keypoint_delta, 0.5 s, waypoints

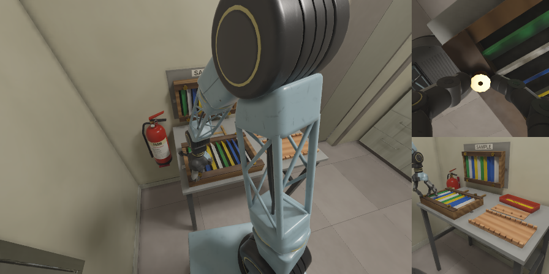R -35 711 442, 0 100 0, 36 0 93, 23, tips 0 -24 175, 30 95 177, 0 22 178, -30 94 176. Base. Camera 797, 0 70 71, 100 0 0

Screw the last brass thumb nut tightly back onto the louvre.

R500486500495501485507501516t500492500i500521487m500508499r500523487 B500500500
